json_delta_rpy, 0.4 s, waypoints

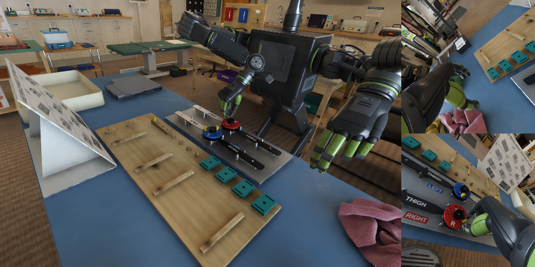R 341 -2 63, 3 -1 -100, 99 -17 3, 1, tips 15 35 124, 16 57 125, 7 45 63, -10 42 56, -22 42 51. L 481 393 181, -1 0 -100, -100 0 1, 71, tips 15 -4 125, 24 -89 125, 6 -90 126, -10 -40 66, -21 -39 60. Base. Camera 906 456 440, -57 -62 -55, -76 65 4

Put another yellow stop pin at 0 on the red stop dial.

{"right": {"position": {"x": 0.6, "y": 0.4, "z": -2.9}, "rotation": {"roll": 0.0, "pitch": -0.1, "yaw": 0.0}, "grip": 0.00, "thumb": {"thumb_x": 1.2, "thumb_y": 11.2, "thumb_z": -3.4}, "index": {"index_x": 2.0, "index_y": -12.0, "index_z": -4.2}, "middle": {"middle_x": 0.0, "middle_y": 0.0, "middle_z": -0.1}, "ring": {"ring_x": -0.5, "ring_y": -0.5, "ring_z": 0.6}, "little": {"little_x": 0.4, "little_y": 0.0, "little_z": -0.1}}, "left": {"position": {"x": -0.1, "y": -0.5, "z": 0.4}, "rotation": {"roll": -0.2, "pitch": 0.0, "yaw": -0.2}, "thumb": {"thumb_x": 0.1, "thumb_y": 0.3, "thumb_z": 0.0}, "index": {"index_x": 0.0, "index_y": -0.2, "index_z": 0.0}, "middle": {"middle_x": 0.0, "middle_y": 0.6, "middle_z": 0.0}, "ring": {"ring_x": -0.1, "ring_y": -0.3, "ring_z": -0.1}, "little": {"little_x": -0.2, "little_y": -0.1, "little_z": -0.3}}, "base": {"forward": 0.9, "left": 0.0, "turn_left": 0.0}}
